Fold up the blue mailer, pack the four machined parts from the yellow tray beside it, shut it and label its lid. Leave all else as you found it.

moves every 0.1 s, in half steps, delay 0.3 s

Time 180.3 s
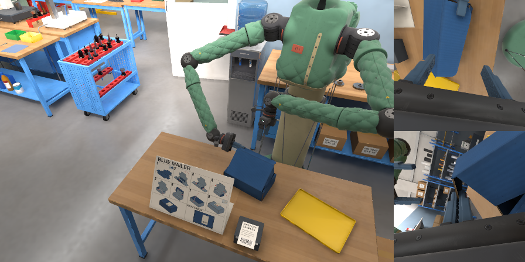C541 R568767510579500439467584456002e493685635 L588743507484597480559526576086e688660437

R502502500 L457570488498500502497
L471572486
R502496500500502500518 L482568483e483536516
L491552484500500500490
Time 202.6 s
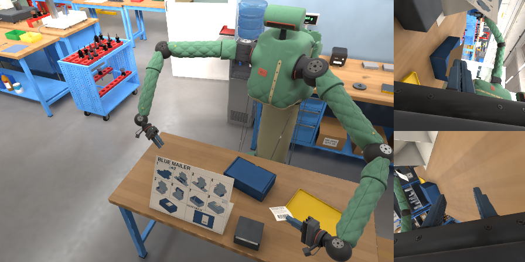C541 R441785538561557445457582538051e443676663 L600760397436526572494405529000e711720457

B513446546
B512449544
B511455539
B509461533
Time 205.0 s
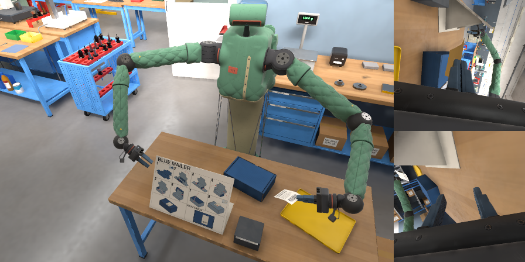C541 R429785502575557467447582523051e392676622 L614759422408526528480405522000e720724518

L437500562500440502500
L445500568500442502500
L451502571498444500500
L456502574498444500500
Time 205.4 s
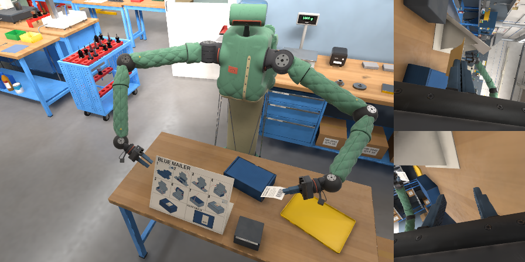C541 R429785502575557467447582523051e392676622 L600760432403525492474404514000e733722530

L462498573498448502500e503462487
L465500577498448502500e492480479
L469508580498446502500e480518480
L471506586498444502500e465556479
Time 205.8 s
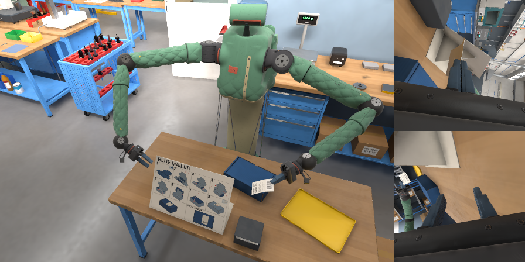C541 R429785502575557467447582523051e392676621 L590760446414524455471404504000e740715536

L471508588500444500500e450588476
L471506590500442500500
L471506590498442500500
L471506590498442502500
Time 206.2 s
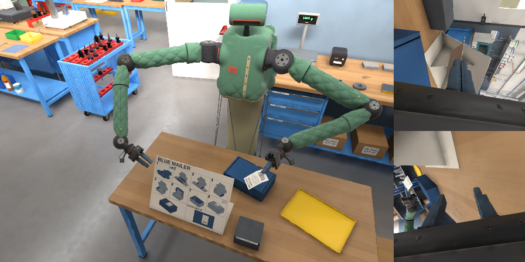C541 R429785502575557467447582523051e393676621 L583762463437522425474404493000e738716534

L471506588498442502500e371652479
L474506581498446500500e364640483
L479504568498456500500e380624504
L487502546498470500500e415598522
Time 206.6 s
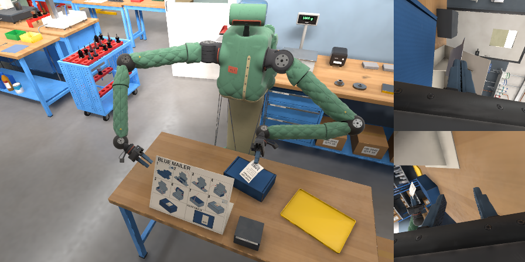C541 R429785502575557467447582523051e393676621 L578763481472522407479404484000e722740529

L495500524500484500500
L503500504500494500500
L504500499
hold
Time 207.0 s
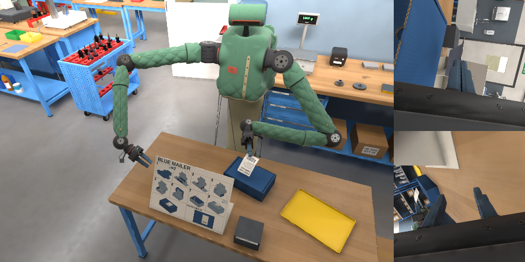C541 R428785502575557467447582523051e393676621 L573764494498521402484403479000e700765530

hold
L502498500
L504498499
L506500499
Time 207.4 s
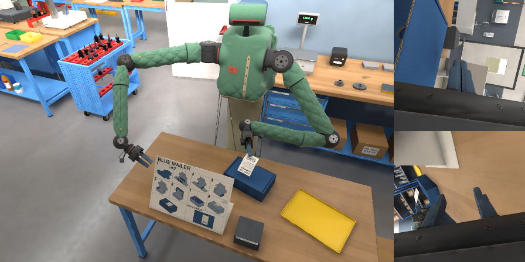C541 R429785502575557467447582523051e393676621 L574765494499521402484403479000e698767531

hold
hold
hold
L500508502e498510509
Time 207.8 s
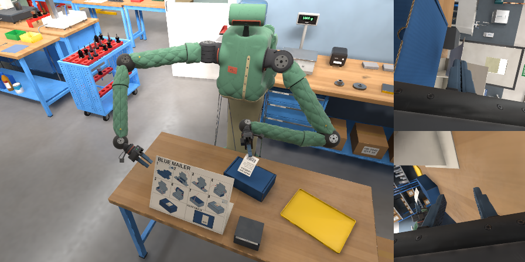C541 R428785502575557467447582523051e392676621 L574765493499521402484403479000e699767531

L501518504500502502500e500518522
L501530506e505526534
L503534504498504500500e506522529
L501534504e504512518
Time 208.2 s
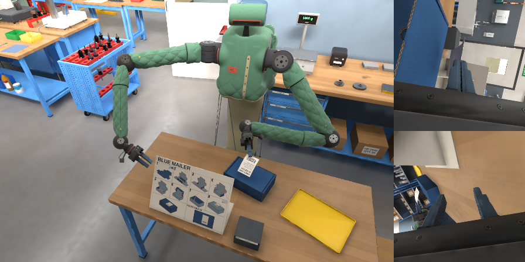C541 R428785502575557467447582523051e393676621 L574766493499521402484404479000e699768532

L502530502
L505526505
L508526509
L508524511
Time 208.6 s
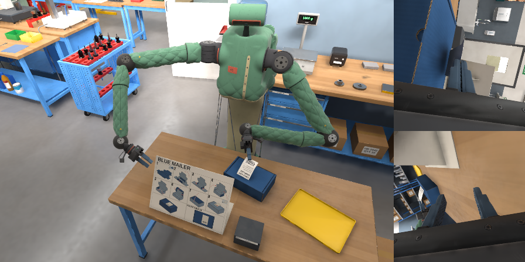C541 R428785502575557467447582523051e392676621 L573773494496521402484403480000e701772538

L508524509
L507522505
L505518503500500500510
L503508504500500500509
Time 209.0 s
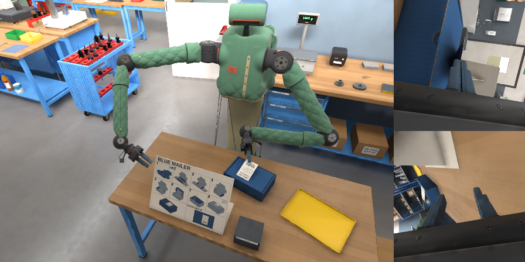C541 R428785502575557467447582523051e393676621 L575779495497521402484403480000e702772540

L503496505
L504488518
L503486534e492506500
L503486546e490510502
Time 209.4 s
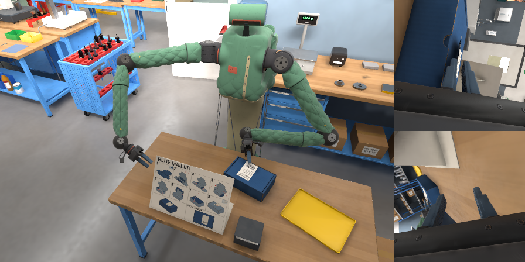C541 R428785502575557467447582523051e393676621 L575782496496521402484403480011e703773542

L503484546e491512506
L504490530e493510506
Le494504499
hold
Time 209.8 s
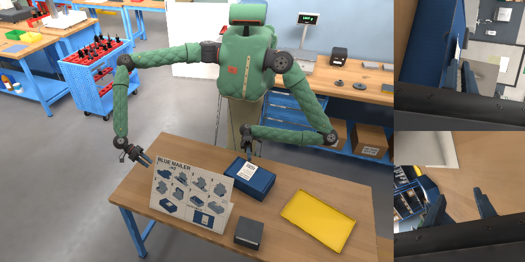C541 R428785502575557467447582523051e393676621 L575780503496521402484403480009e702774543

hold
R504496499
R503496495 L502498502500498500500 B499502498
R504496489500498500500 L502498500 B497504495
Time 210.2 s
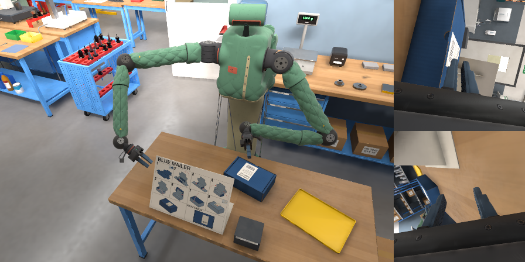C541 R428785502575557467447582523051e393676621 L575779505496521402484403480009e702775544

R505496483500496500500 L504498497500496502500 B496506492
R505494476500496500500 L504496497500496502500 B495508491
R504496471500496500500 L503498495500496500500 B494510488
R506496468500494500500 L505498495500494500500 B493511486
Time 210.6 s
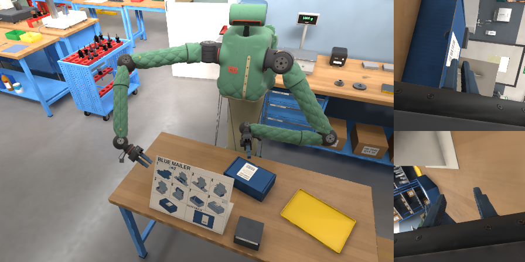C541 R428785502575557467448582523051e394677621 L575779505497521402484403480009e702776543

R505496466500494502500 L505498495500494500500 B492512486
R505498462500494502500 L503498493500494500500 B491513485
R507496462498494500500 L503498493500494500500 B491513484
R505496462498494500500 L503498493500494500500 B491514483
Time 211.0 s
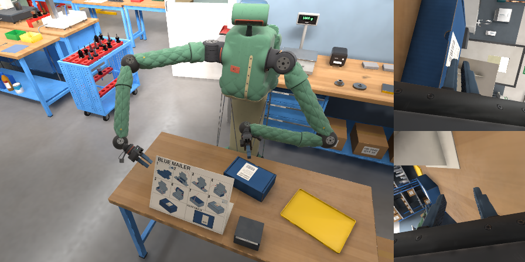C541 R428785501575557467448582523051e399678621 L575779505497521402485403480009e701777540

R505496462500494500500 L503498495500494500500 B492513484
R505498464500494500500 L503498493500494500500 B492512486
R505498466500496500500 L503498493500494500500 B493511487
R505496473500496500500 L503496495 B494510488
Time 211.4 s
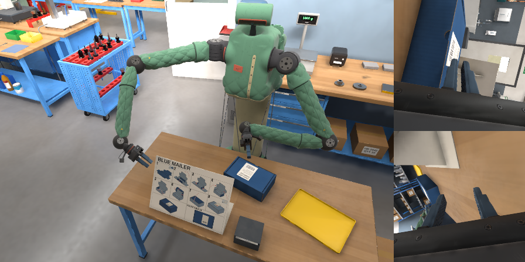C541 R428785502575557467447582522051e407680622 L575779505497521402484403480009e700778536

R503494477 L504496497500496500500 B495508490
R503496483500498500500 B495507492
R504496489 L502498500 B497505495
R503496495500498502500 B499502497
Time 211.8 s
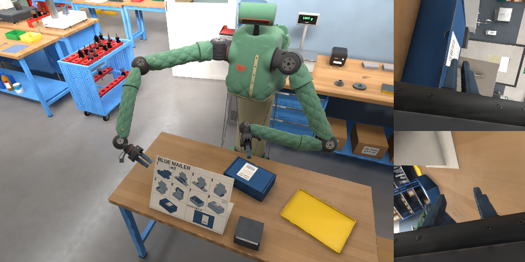C541 R428785502575557467448582523051e414682622 L575779505496521402484403480009e699779533

hold
hold
hold
hold
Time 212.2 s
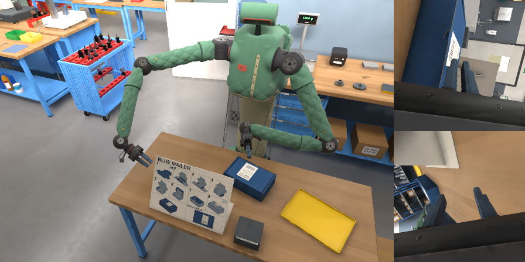C541 R428785502575558467447582523051e418683622 L575779505496521402484403480009e699779531

hold
hold
hold
R532490498497494505496 L503474514e493522524
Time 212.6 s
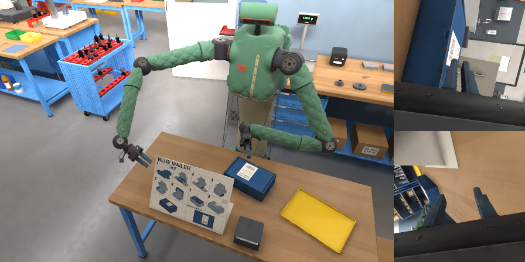C541 R428785502575557467447582523051e418683622 L575779506496521402484403480009e699779531

R564482495494486511492 L500448531500500500510e485546554
R596472493491480518500 L490426553e460574582
R613466491490476522495 L479414566498500500527e431586592
R626466488489472525500 L463414579e400578571
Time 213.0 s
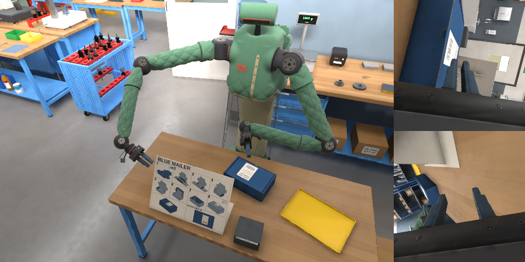C541 R432785501575559469445581520043e418682622 L575776507496521402484403480009e699781533

R630466486489470525495 L452418585500500500520e377564546
R626470487489470525500 L447430580e369562559
R624472487490472522496 L448440574498500500508e376562584
R624470489490472522500 L459452561e400550592
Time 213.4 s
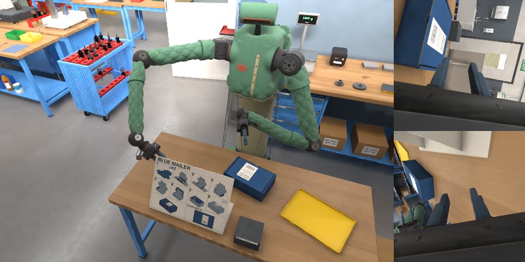C541 R455778499569568477430572503033e419671618 L569759521496521402484403480046e687796550

R629470490489470525495 L473464548e427534582
R633474489489470525500 L487478527e457518552
R636480486489470525495 L496490509500500500500
R632488485489472525500
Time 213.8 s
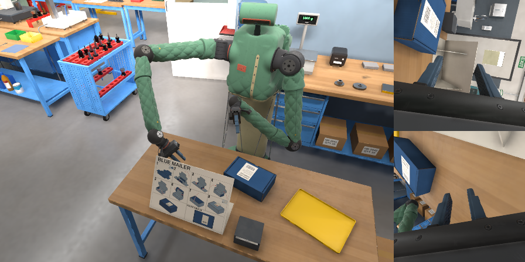C541 R481773496561578485421559483024e427657607 L559748535496521402484404480060e662809566

R632492485489472525495
R632496487489472525500
R631500490489472525496 L503498504
R633500489489470525500
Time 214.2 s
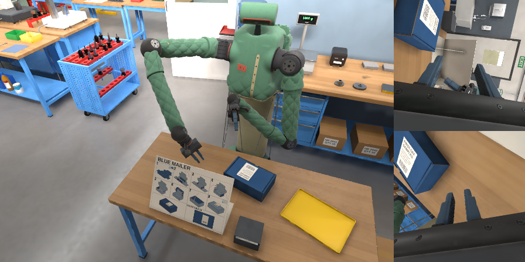C541 R508770493549587489418542461014e441643591 L557746537496521402484404480060e657811573

R633504489489470525497e640464414
R628506488488472523500
R628508488488472523495
R624514489488472523500
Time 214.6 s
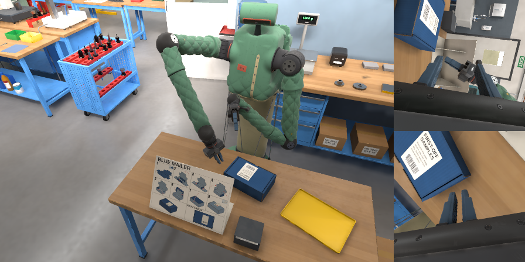C541 R536771490535593491423523441004e468629572 L558746538496521402484403480060e657811573

R616524490488474523500
R581540496491482516500
R539552500495492507500e556542466
R507538503 L495498503500500500500
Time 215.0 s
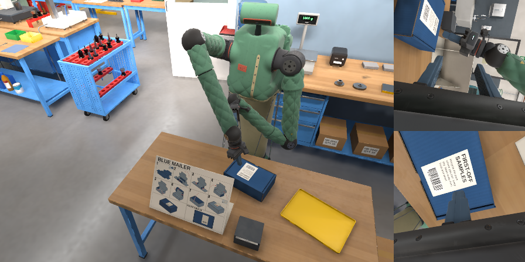C541 R562774487521597489434506425000e501621558 L558746537496521402484403480060e657811573

R496514503
hold
hold
hold
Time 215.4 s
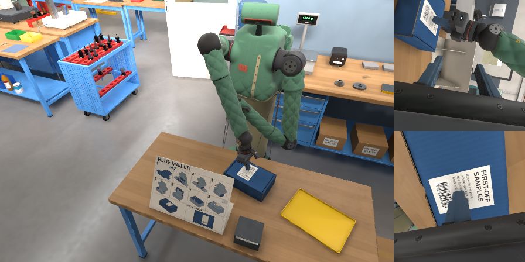C541 R570783486516598488438500421000e519624551 L558746537496521402484403479060e656812573

hold
L499498504
R497498505
hold
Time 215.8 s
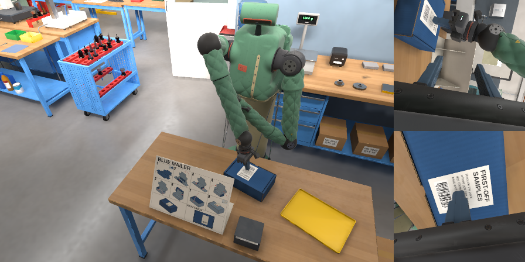C541 R571783486516598488438500421000e520624551 L558746537496521402484403479060e657811573

L499496504
L499496504
R500496502
R498500502
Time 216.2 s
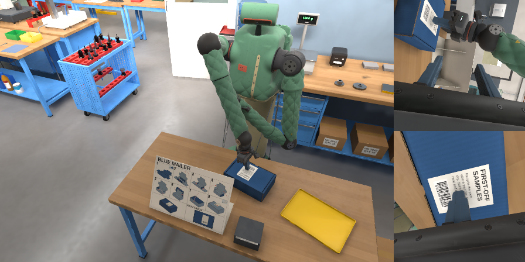C541 R570783487516598488438500421000e520624551 L558746537496521402484403479060e657812573

R498510500
R500516500
R500516502
R498510502498500500500
hold
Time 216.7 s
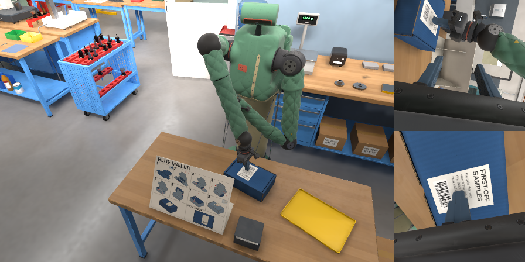C541 R570784486516598488438500421000e520625551 L558746538496521402484403479060e656812573

R498500502
R498488502
R499478504500500500533
R499476504
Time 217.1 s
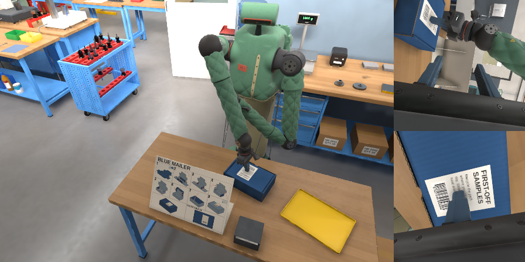C541 R570786486516598487438500421000e521626550 L558746538496521402484403480060e657811573

R501484504500500500540
R501492504500500500540
R500496502500500500526
hold
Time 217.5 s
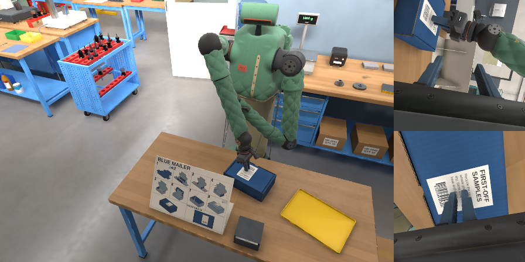C541 R570783486516598487438500421021e521623551 L558746537496521402484403479060e656812573

R498502502
R498510502
R501516504
R501516504
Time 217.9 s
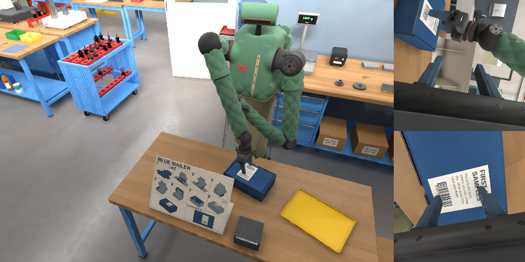C541 R570783486516598487438500421066e521623551 L558746538496521402484403479060e656812573

R498510502
R498506502
hold
hold
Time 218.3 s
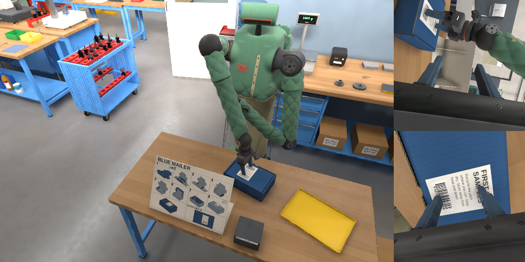C541 R570786486516598487438500421066e522625550 L558746538496521402484403479060e656812573

R498474502502500498505
R500440502502500498513e460480516
R500400502e455452532
R501376506500500500508e457438541
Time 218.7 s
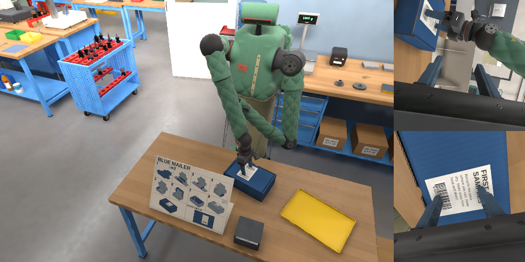C541 R570786486516598486438499421066e523625550 L558746538496521402484403479060e657811573

R499366506
R501372504500500500504
R500398502
R500424500
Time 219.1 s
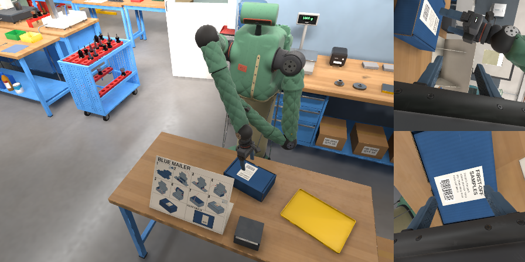C541 R570769486516598487438500421087e517614557 L558746537496521402484403479060e657811573

R500462502
R500486502
hold
hold
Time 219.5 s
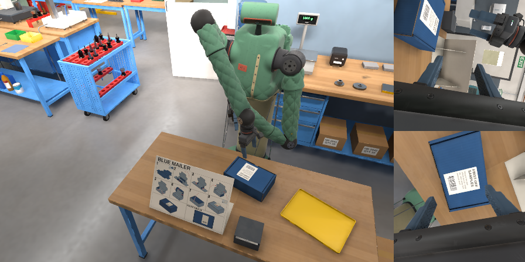C541 R570747486516598486438499422091e512601566 L558746538496521402484403480060e657811573

hold
hold
R499498504
R497498505
hold
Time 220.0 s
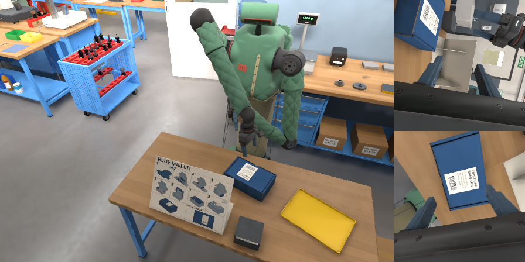C541 R570745486516598487438500421091e512600567 L558746538496521402484403479060e657811573

hold
hold
hold
hold
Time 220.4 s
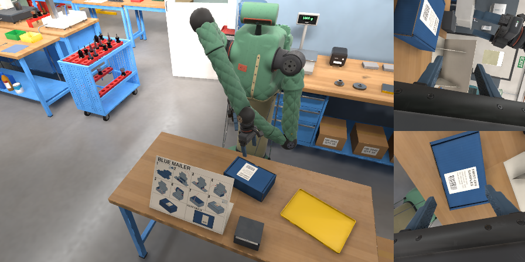C541 R570746486516598487438500421091e512600567 L558746538496521402484403479060e657811573

hold
hold
hold
hold
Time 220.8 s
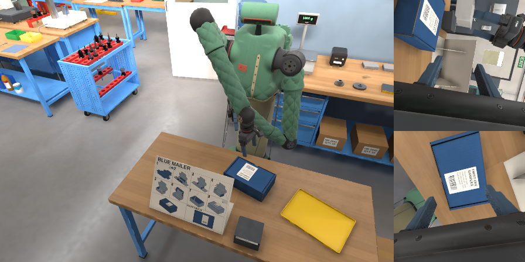C541 R570746486516598487438500421091e512600567 L558746538496521402484403479060e657811573

hold
hold
hold
hold
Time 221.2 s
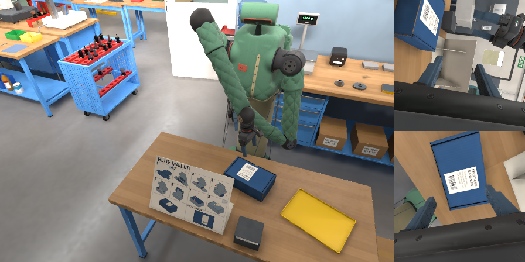C541 R570746486516598487438500421091e512600567 L558746538496521402484403479060e657811573

done
